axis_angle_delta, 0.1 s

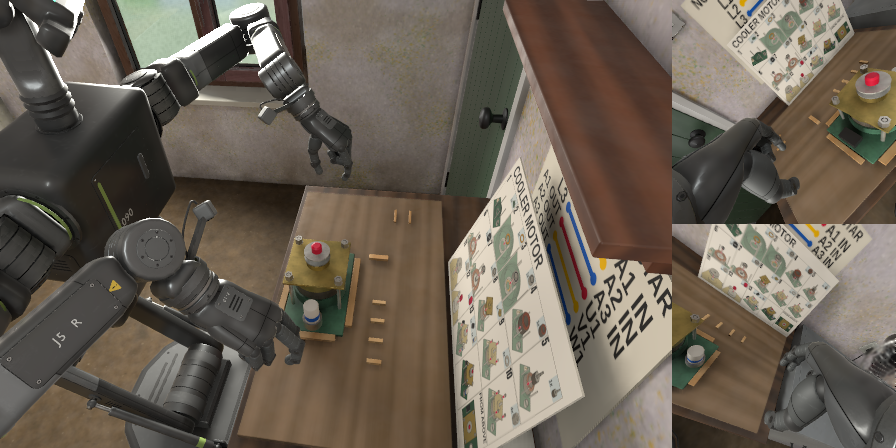R 378 -239 194, -1 0 -100, 100 -8 -1, 70, tips 15 4 124, 24 89 126, 7 89 125, -10 40 66, -21 39 60. L 406 203 165, 0 0 -100, -97 25 0, 28, tips 14 -17 124, 15 -77 125, 6 -43 74, -10 -40 66, -22 -39 60. Base. Camera 546 -530 744, -13 70 -70, 99 15 -3

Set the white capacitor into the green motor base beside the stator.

done
